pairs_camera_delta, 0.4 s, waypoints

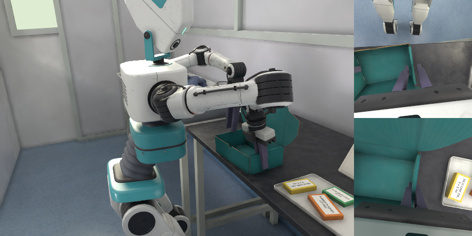R 326 176 1125, 24 89 40, 42 27 -87, 8. L 238 40 1304, -1 90 44, -43 -40 81, 29. Base. Camera 575, -5 -94 -32

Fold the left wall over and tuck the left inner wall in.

R: position x=+1 y=+2 z=+0 rotation rx=+0.2 ry=-0.1 rz=+0.2 grip=-8 | L: position x=+0 y=+0 z=+0 rotation rx=+0.0 ry=+0.0 rz=-0.2 grip=-29 | base forward=+0 left=+0 turn_left=+0.0
